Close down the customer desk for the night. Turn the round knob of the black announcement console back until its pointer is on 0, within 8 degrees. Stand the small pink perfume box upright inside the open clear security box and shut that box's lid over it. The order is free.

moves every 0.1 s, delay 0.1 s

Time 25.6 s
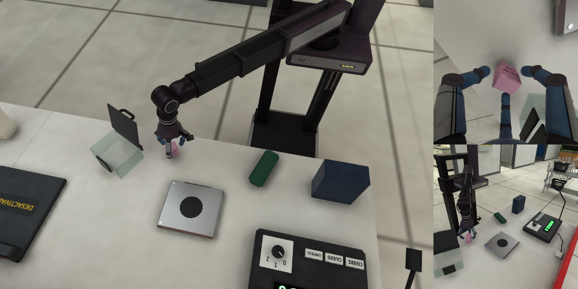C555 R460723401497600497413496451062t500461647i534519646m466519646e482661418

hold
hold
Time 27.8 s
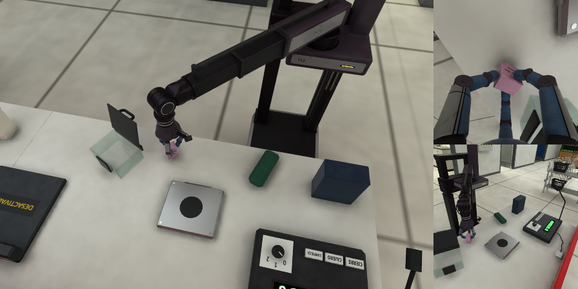C555 R460723401500600500413500451033t500477646i521512646m478513646e480661417

Rt500507498i491495496
Ri490495496
hold
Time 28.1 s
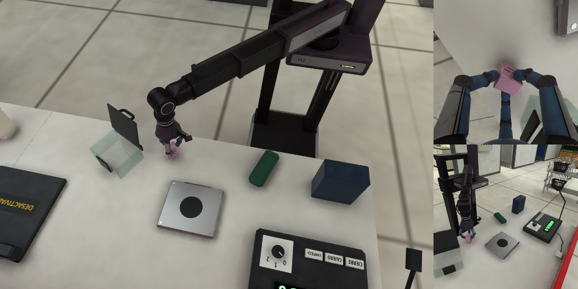C555 R460723401500600500413500451033t500477646i521512646m478513646e480661417

Rt500508497m511494496
Ri489494496
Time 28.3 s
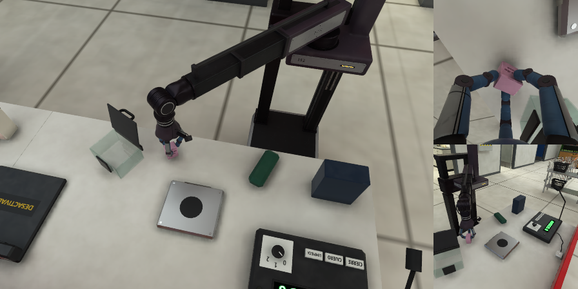C555 R460723401500600500413500451033t500477646i521512646m478513646e480661417

Ri489494495
Rm512494495
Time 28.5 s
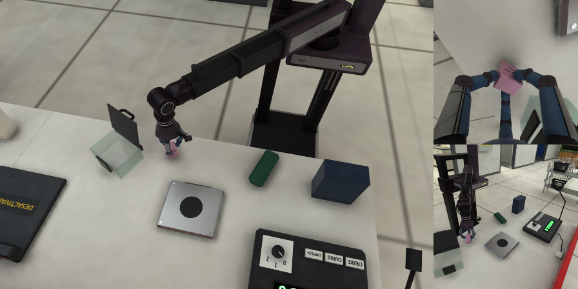C555 R460723401500600500413500451032t500477646i521512646m478513646e480661417

R500497500t500509497i488494495
R500492500e499492499
R500483500e499483499
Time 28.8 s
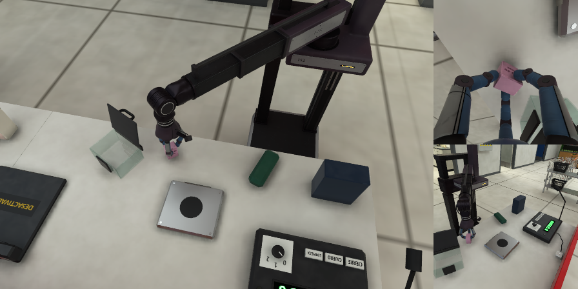C555 R460723401500600500413500451032t500477646i521512646m478513646e480661417

R500473500e499476499
R500464500e499471499
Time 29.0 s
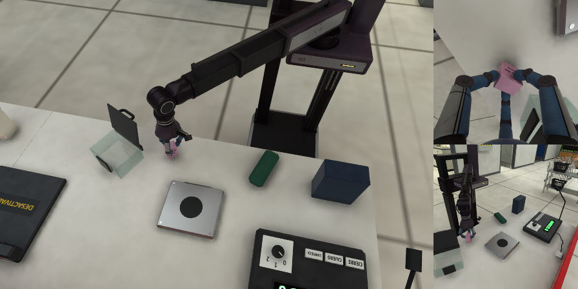C555 R460721401500600500413500451032t500478646i521512646m478513646e480660417

R500461500t500509496i487494494m514494494e500468499
R500461500t500510496i487493494m514493494e500468499
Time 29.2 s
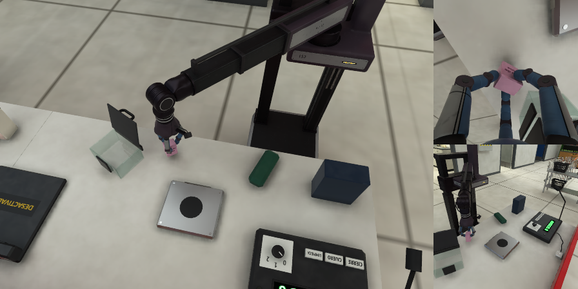C555 R460717401500600500413500451032t500478646i521512646m478513646e480655417

R500460500e500468499
R500461500e500468499
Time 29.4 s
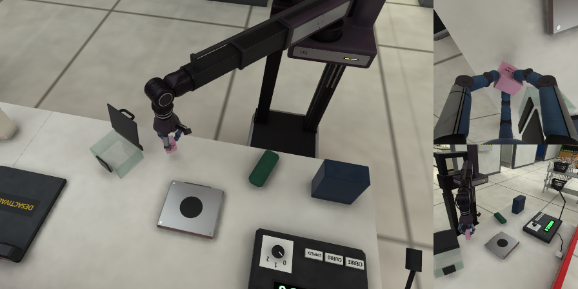C555 R460712401500600500413500451032t500478646i521512646m478513646e480650417

R500464500e500468499
R500470500e500471499
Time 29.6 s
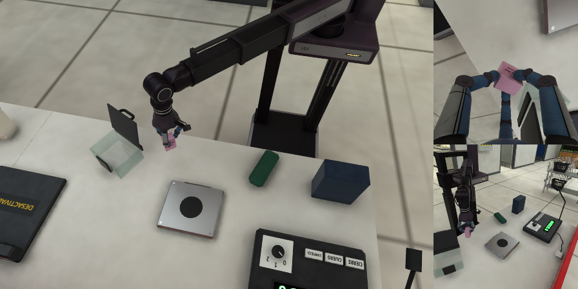C555 R460707401500600500413500451032t500478646i521512646m478513646e480645417

hold
hold
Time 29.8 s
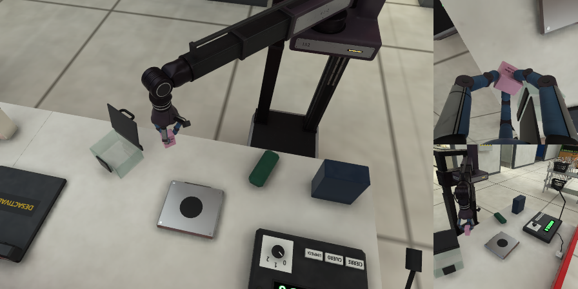C555 R460702401500600500413500451032t500478646i521512646m478513646e480641417

hold
hold
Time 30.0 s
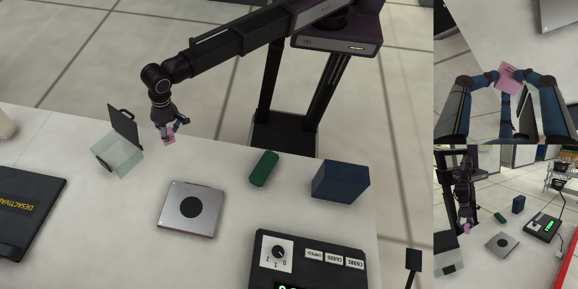C555 R460700401500600500413500451032t500478646i521512646m478513646e480638417

R500500498
R496500489500503500500
R491500477500506500500
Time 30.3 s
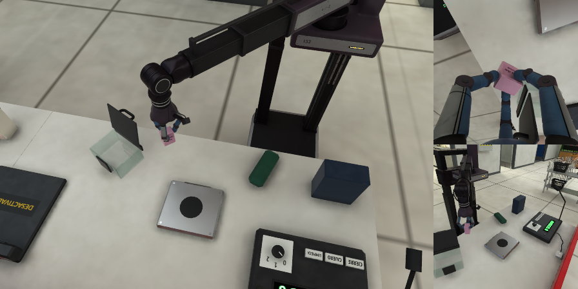C555 R460700401500600500413500451032t500478646i521512646m478513646e480638417

R483500462500510500500i487494494m514494494
R476500452500513500500
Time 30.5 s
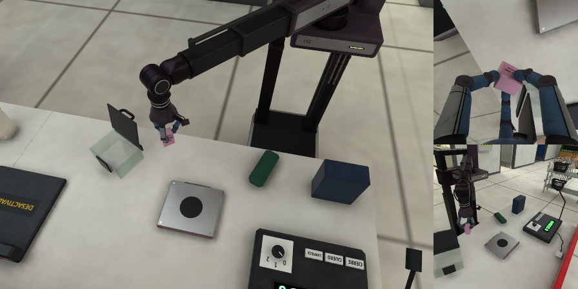C555 R459699399500600500412500453032t500478646i521512646m478513646e479638415

R468500451500516500500
R460500457500518500500
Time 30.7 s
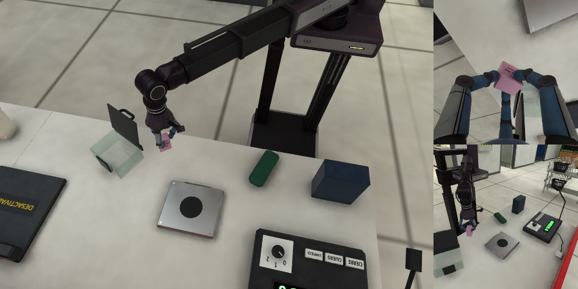C555 R456700392500600500409500458032t500478646i521513646m478513646e476638408

R452500471500520500500
R445500486500520500500
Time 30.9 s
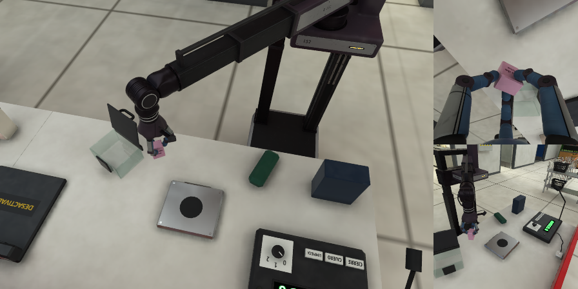C555 R451700385500600500406500467032t500478646i521513646m478514646e470638401

R440500503500520500500
R437500516500520500500
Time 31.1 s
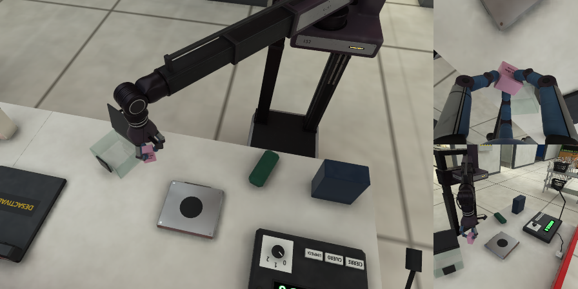C555 R443700381500600500403500477032t500478646i521513646m478514646e463638397

R438500526500519500500
R441500532500517500500
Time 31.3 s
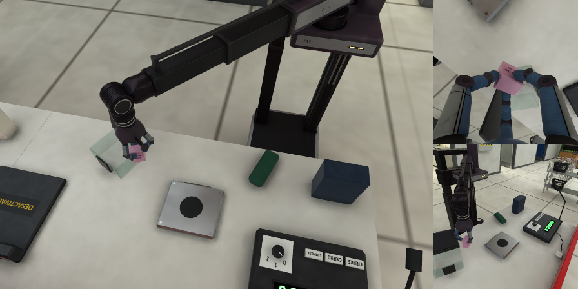C555 R434700383500600500401500487032t500478646i521513646m478514646e454638398

R448500533500515501500
R455500532500513501500t500509496i486495494
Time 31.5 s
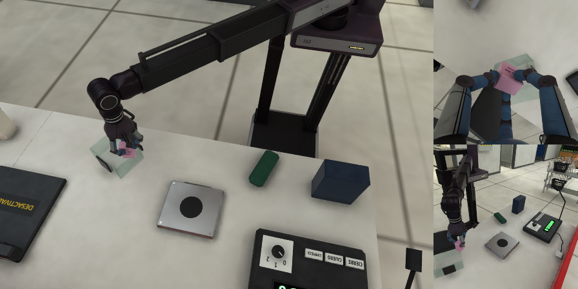C555 R425700387500600500400500497032t500478646i521513646m478514646e445638401

R464500527500512501500
R472500522500510500500
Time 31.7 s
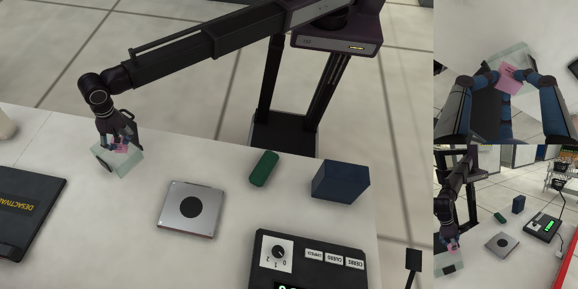C555 R417700392500600500400500504032t500478646i521513646m478514646e438638406

R482500514
hold
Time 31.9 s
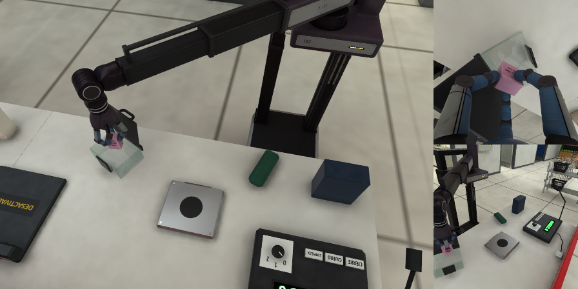C555 R412700396500600500401500510032t500479646i521513646m478514646e433638409

hold
hold
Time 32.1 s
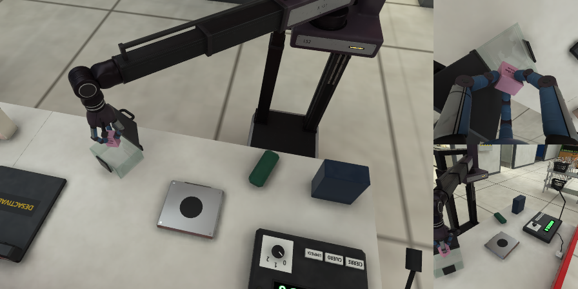C555 R410700398500600500401500513032t500479646i521513646m478514646e431638410

hold
R500502500
R500508500e500508500
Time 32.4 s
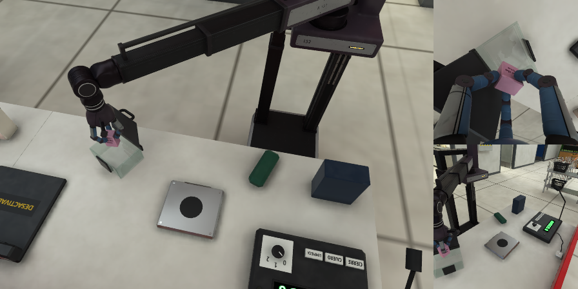C555 R410700398500600500401500513032t500479646i521513646m478514646e431638411

R500516500m515494493e500517500
R500526500e500524500
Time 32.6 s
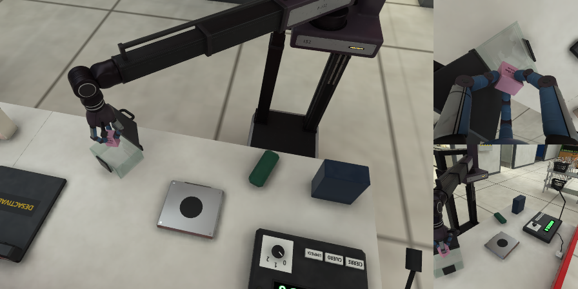C555 R410700398500600500401500513032t500479646i521513646m478514646e431638411

R500535500e500529500
R500538500e500531500
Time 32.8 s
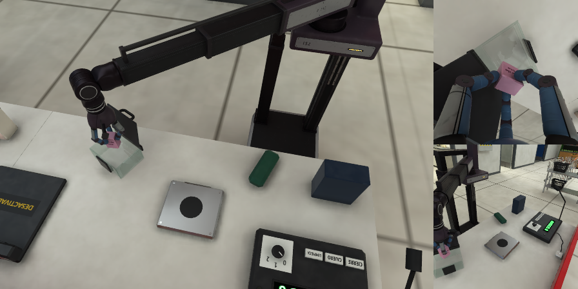C555 R410703398500600500401500513032t500479646i521513646m478514646e431642411

R500539500e500532500
R500538500e500532500
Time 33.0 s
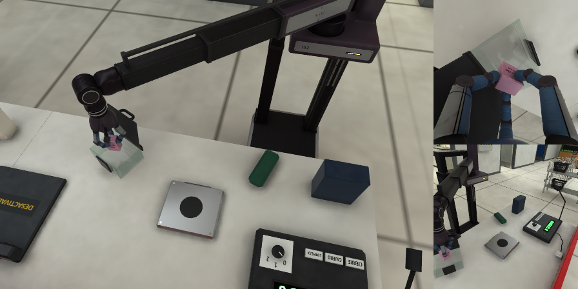C555 R410708398500600500401500513032t500479646i521513646m478514646e431646411

R500538500e500532500
R500534500e500532500
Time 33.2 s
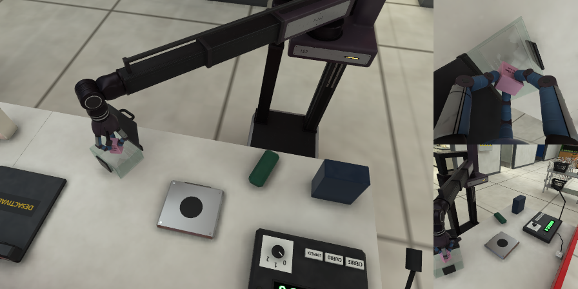C555 R410713398500600500401500513032t500479646i521513646m478514646e431651411

R501527500e500528500
hold
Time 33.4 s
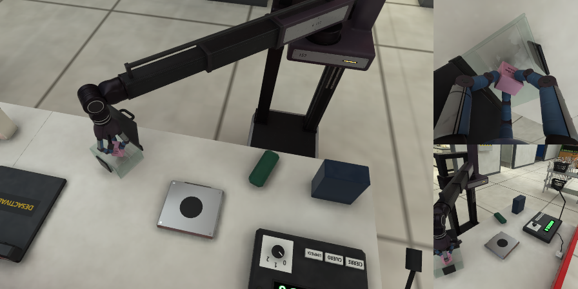C555 R410718398500600500401500513032t500479646i521513646m478514646e431656411

hold
hold
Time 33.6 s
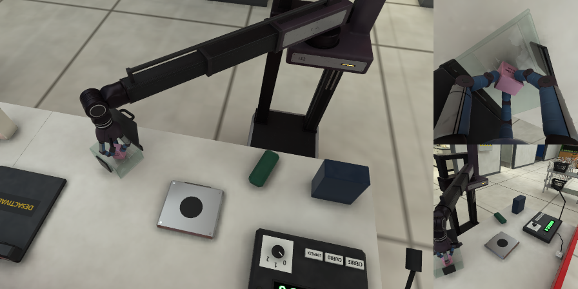C555 R410722398500600500401500513032t500479646i521513646m478514646e431660411

R500500500
hold
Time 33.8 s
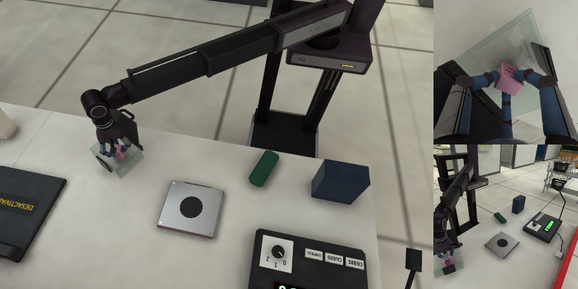C555 R410722398500600500401500513034t500478646i522514646m477514646e431661411

hold
Rt500505498i491497497m509496497
Rt500501500i498499500m502499500
Rt500499500i501500500m499500500
Rt500498500i501501500m499501500
Rt500498500i501501500m499501500
Rt500498500i502502500m498501500
Rt500492500i506504500m494503500
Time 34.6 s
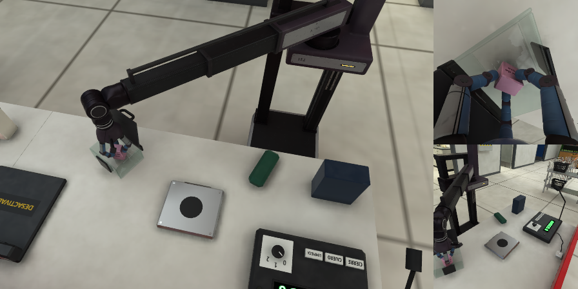C555 R410722398500600500401500513037t500476646i523514646m476515646e431661411

Rt500492500i506503500m494503500
Ri503501500m497501500
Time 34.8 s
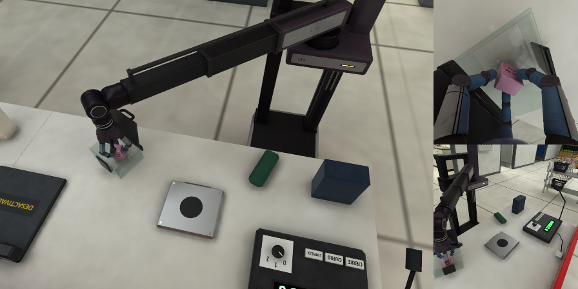C555 R410722398500600500401500513045t500472646i526516646m473516646e431661411

Rt500497500
Ri500499500
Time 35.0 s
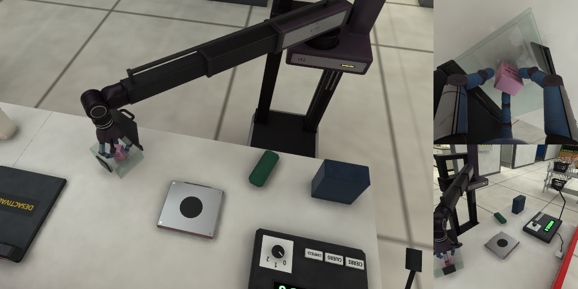C555 R410722398500600500401500513050t500467646i528517646m471517646e431661411

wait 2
R500499500
R500493500e500493500
R500484500e500484500
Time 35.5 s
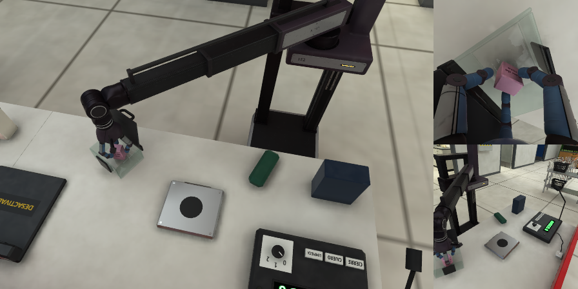C555 R410722398500600500401500513050t500467646i528516646m471517646e431661411

R500475500e500476500
R500471500e500471500
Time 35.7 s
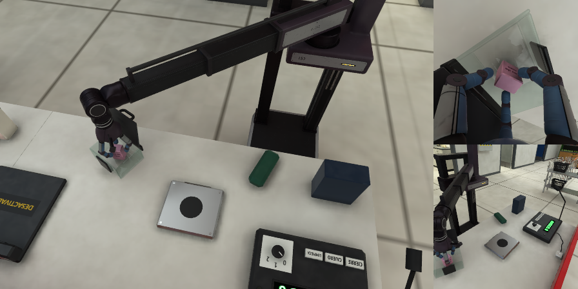C555 R410720398500600500401500513050t500467646i528516646m471517646e431659411

R500474500e500474500
R500483500
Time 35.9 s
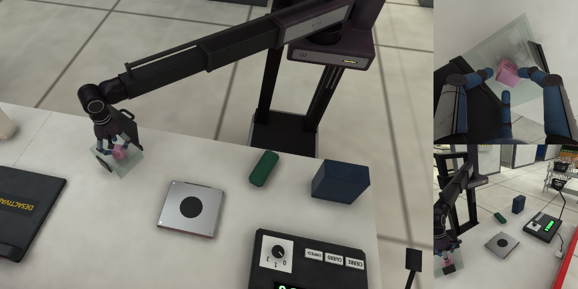C555 R410715398500600500401500513050t500467646i528516646m471517646e431655411

hold
hold
